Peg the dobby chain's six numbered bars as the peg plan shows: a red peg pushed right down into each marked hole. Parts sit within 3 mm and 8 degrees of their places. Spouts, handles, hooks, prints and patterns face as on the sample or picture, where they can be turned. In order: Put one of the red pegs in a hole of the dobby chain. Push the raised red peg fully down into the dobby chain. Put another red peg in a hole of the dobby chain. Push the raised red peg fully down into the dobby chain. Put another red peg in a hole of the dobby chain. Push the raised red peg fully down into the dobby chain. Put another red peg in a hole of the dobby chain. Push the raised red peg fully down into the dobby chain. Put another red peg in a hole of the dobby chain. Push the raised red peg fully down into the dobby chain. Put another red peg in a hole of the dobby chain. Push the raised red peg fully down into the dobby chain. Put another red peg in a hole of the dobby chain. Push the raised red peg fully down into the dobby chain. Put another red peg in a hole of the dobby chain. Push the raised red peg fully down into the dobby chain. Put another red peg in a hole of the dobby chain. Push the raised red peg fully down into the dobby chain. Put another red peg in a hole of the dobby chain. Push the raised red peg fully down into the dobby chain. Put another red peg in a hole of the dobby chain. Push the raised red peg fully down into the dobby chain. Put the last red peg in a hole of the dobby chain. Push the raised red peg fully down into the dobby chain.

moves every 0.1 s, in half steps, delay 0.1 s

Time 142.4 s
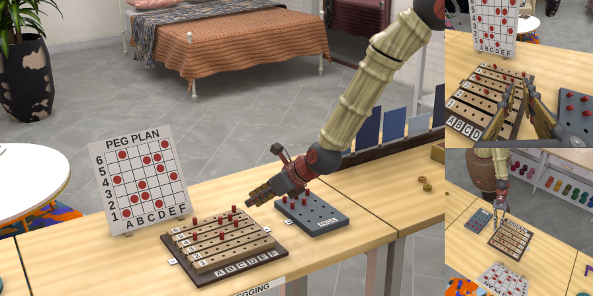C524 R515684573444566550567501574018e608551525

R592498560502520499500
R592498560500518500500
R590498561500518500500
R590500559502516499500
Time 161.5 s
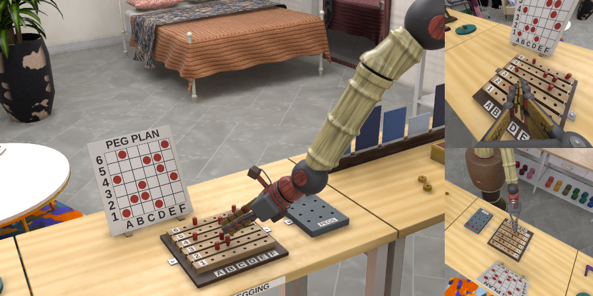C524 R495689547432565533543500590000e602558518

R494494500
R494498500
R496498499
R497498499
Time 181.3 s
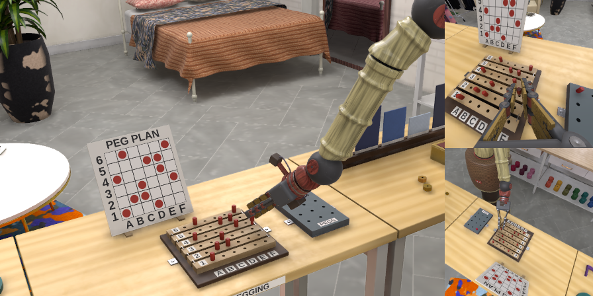C524 R511690565442566547562500578011e607555523

R502516499
R503516501
R506514500
R508508499
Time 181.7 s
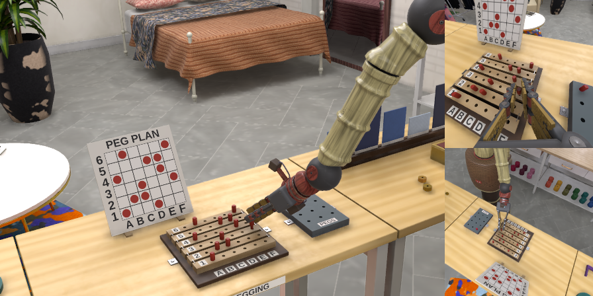C524 R511693566442566547563500578011e605557524

R510508498
R510510498
hold
R508508499
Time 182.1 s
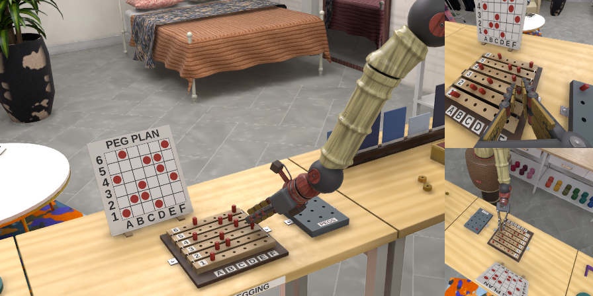C524 R511694565441565547562500578011e605558524

hold
hold
R504502501
R500494500499500498510
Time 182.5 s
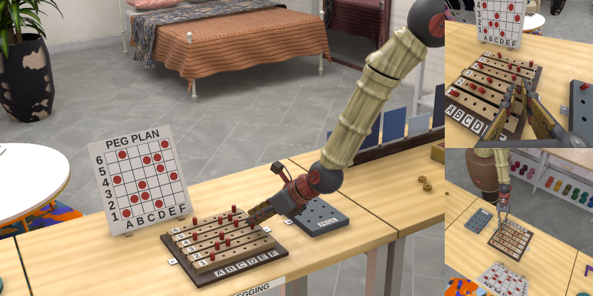C524 R512694565441566547562500578011e605558524

R500494500499500498507
hold
hold
hold
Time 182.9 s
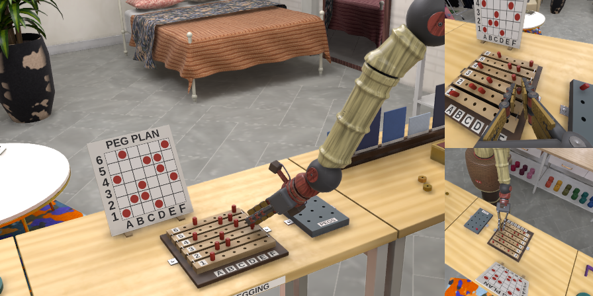C524 R511694565442567547562500578014e605558524

hold
R504492501
R504484501
R503476501500500500482
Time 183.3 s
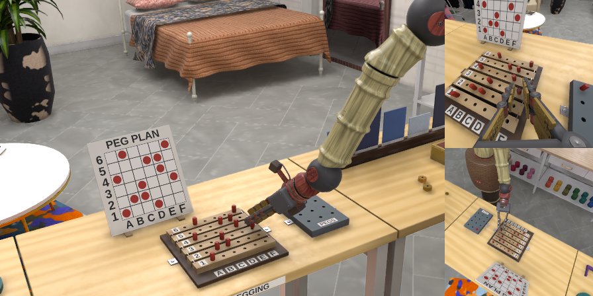C524 R511694565442567547562500578018e605558524

R502470499
R502472499
R500478500
R498488501
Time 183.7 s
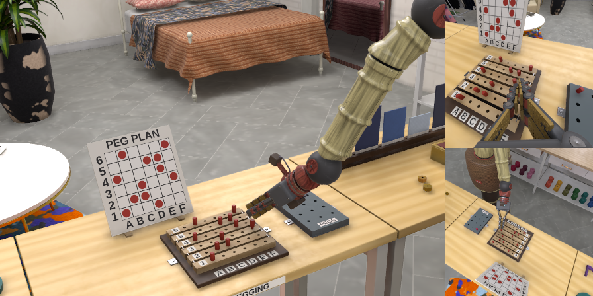C524 R511689565442567547562500578000e607554523

R494494502
R492496501
R494498500
R498500501
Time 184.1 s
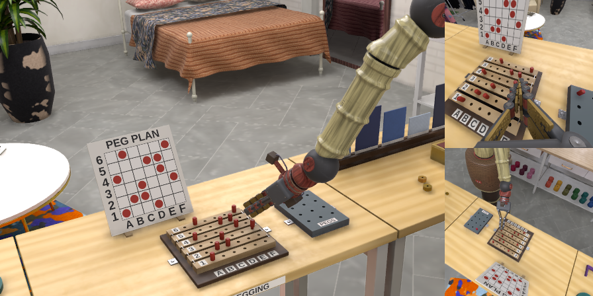C524 R509688566442567546562500578000e606554523

R502504499
R503508501
R506514500
R508518499
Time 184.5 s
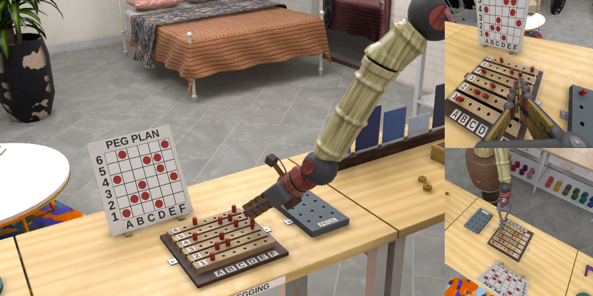C524 R509690566442566547562500578000e605556524

R512528498
R510534498
R512536498
R515536499
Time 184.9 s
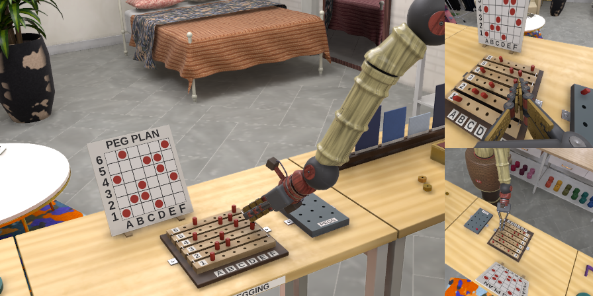C524 R509692566441565547562500578000e604558524

R516536498
hold
hold
R512524498
R508508499496500495518
